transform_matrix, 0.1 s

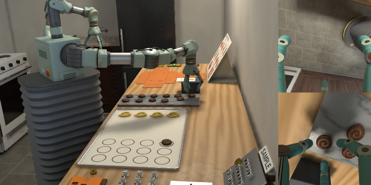R 652 -363 62, 0 0 -100, -67 74 0, 57, tips 0 -36 146, 31 18 147, -32 18 146. L 441 442 246, 0 0 -100, 0 -100 0, 142, tips 0 82 147, 71 -41 147, -71 -41 147. Base. Camera -541 -1781 651, 49 82 -31, 85 -53 -7
right matrix: -0.741 -0.671 -0.002 0.652 -0.671 0.741 -0.001 -0.363 0.002 0.000 -1.000 0.062; gripper: 0.057; thumb: 0.000 -0.036 0.146; index: 0.031 0.018 0.147; middle: -0.032 0.018 0.146
left matrix: 1.000 0.000 -0.002 0.441 0.000 -1.000 -0.001 0.442 -0.002 0.001 -1.000 0.246; gripper: 0.142; thumb: 0.000 0.082 0.147; index: 0.071 -0.041 0.147; middle: -0.071 -0.041 0.147
base: 0.000 0.000 0.000

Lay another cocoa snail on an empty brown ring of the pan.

right matrix: -0.741 -0.671 -0.002 0.652 -0.671 0.741 0.000 -0.363 0.001 0.001 -1.000 0.056; gripper: 0.056; thumb: 0.000 -0.037 0.146; middle: -0.031 0.017 0.146
left matrix: 1.000 0.000 -0.001 0.441 0.000 -1.000 -0.001 0.441 -0.001 0.001 -1.000 0.246
